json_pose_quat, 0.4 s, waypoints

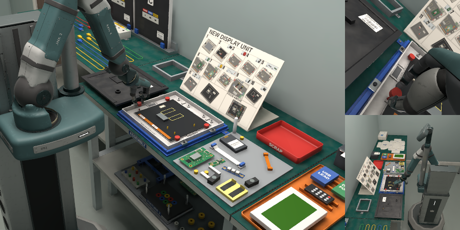R -25 440 57, -8 0 -100, -5 100 0, 7, tips 15 29 125, 16 60 126, 6 44 69. Base. Camera 1170 -359 900, -66 53 -53, 61 79 4
{"arm": {"position": [-0.025, 0.440, 0.057], "rotation": [0.039, 0.023, -0.999, -0.001], "gripper": 0.007, "thumb": [0.015, 0.029, 0.125], "index": [0.016, 0.060, 0.126], "middle": [0.006, 0.044, 0.069]}, "base": [0.000, 0.000, 0.000]}

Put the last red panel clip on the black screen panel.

{"arm": {"position": [-0.026, 0.441, 0.033], "rotation": [0.040, 0.024, -0.999, 0.000], "gripper": 0.000, "thumb": [0.016, 0.034, 0.124], "index": [0.016, 0.055, 0.125]}}
